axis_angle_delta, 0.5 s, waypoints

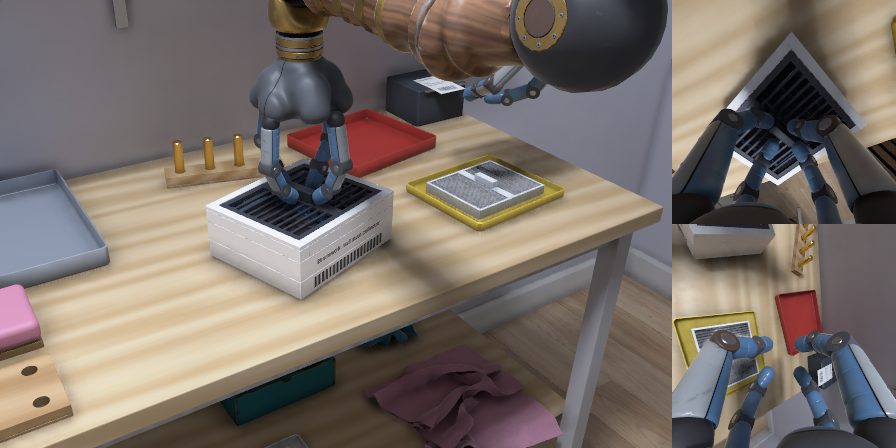R 551 -200 187, 66 6 -75, 34 -91 23, 50, tips 0 -35 179, 35 0 178, 0 35 179, -35 0 179. L 637 117 102, 0 0 -100, -2 -100 0, 24, tips 0 20 179, 33 0 179, 0 -24 179, -30 0 179. Base. Camera 59 787 544, 53 -69 -49, -79 -62 0

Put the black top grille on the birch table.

right position: 0.0 0.0 0.0; gripper: 5.0; thumb: 0.0 0.1 0.0; middle: 0.0 0.0 -0.1; ring: 0.0 0.0 -0.1
left position: 0.0 0.0 0.0; gripper: 0.0; thumb: 0.0 -0.6 0.0; index: 0.0 0.0 0.0; middle: 0.0 1.0 0.0; ring: 0.0 0.0 0.0
base: 0.0 0.0 0.0
